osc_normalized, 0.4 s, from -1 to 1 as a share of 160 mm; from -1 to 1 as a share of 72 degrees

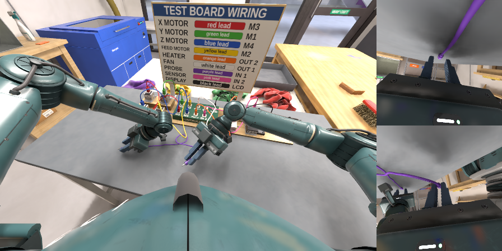R 322 -7 71, -46 65 -60, -82 -57 1, 10. L 408 257 24, -7 82 -57, -100 -9 0, 28. Base. Head 0 47. Camera 109 0 464, 68 0 -73, 0 -100 0

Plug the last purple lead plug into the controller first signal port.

[0.000, 0.000, 0.000, 0.000, 0.000, 0.000, 1.00, -0.002, 0.001, -0.061, -0.002, 0.001, 0.014, 1.00, 0.000, 0.000, 0.000, 0.000, 0.000]
